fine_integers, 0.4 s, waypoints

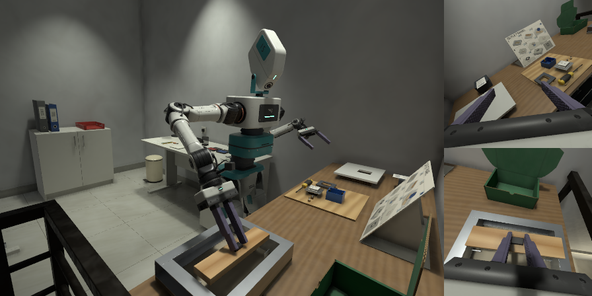R 476 -660 906, 64 -3 -77, 1 -100 5, 33. L 309 406 1014, 85 -33 -42, -45 -86 -23, 128. Base. Camera 797 -1096 1296, -65 72 -23, 73 68 4
47605,-65998,90557,29153,464,10586,3322,30924,40593,101392,24734,-7994,16565,12800,0,0,0

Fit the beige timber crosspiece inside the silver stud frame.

47546,-65648,89499,29176,484,10590,2323,30931,40593,101390,24733,-7994,16564,12800,1,0,4
